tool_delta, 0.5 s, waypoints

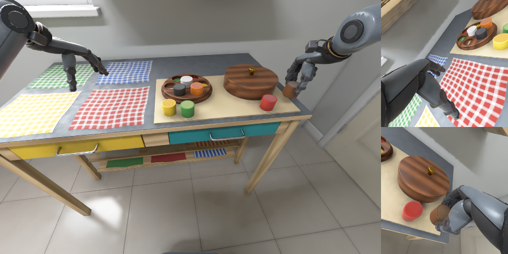R 358 275 477, 0 100 -1, 8 1 100, 42, tips 17 17 124, 26 77 125, 6 76 124, -13 42 57. L -332 246 469, 0 100 0, -42 0 -91, 96, tips 17 13 122, 29 -106 123, 6 -107 125, -18 -107 121. Base. Head 0 45. Camera 1152, 0 71 71, 100 0 0

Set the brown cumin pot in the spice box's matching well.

R581503480500500500486t501516498i499491499m500492498r500500500 L500500501 B500500500 E505499
